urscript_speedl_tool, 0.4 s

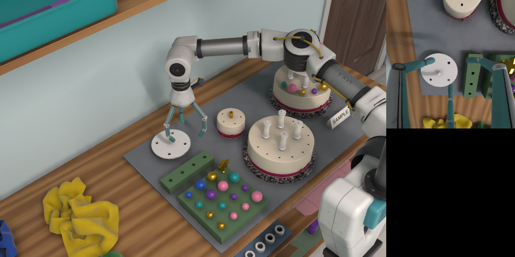R -74 1047 1029, 1 100 0, 20 -1 -98, 94, tips 0 -53 199, 46 27 200, -46 27 200. Camera 1158, -3 71 70, 100 4 0

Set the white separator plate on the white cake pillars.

speedl(in_tool([-0.084, -0.030, 0.045, 0.00, 0.00, 0.00]), a=5)
rq_move(54)
set_thumb([0.000, -0.057, 0.000])
set_index([0.051, 0.030, 0.001])
set_middle([-0.051, 0.030, 0.000])
